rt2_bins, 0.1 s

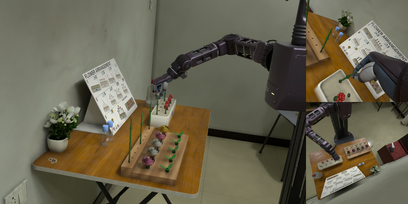R 516 -358 150, 9 1 -100, 98 16 9, 0, tips 13 32 105, 14 46 106, 5 36 57, -9 35 51, -18 34 47. Base. Camera 559 1144 616, -1 -95 -31, -100 -1 7

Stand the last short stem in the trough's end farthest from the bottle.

0 128 128 126 128 128 128 255 128 128 128 128 128 128 128 128 128 128 128 128 128 128 128 128 128 128
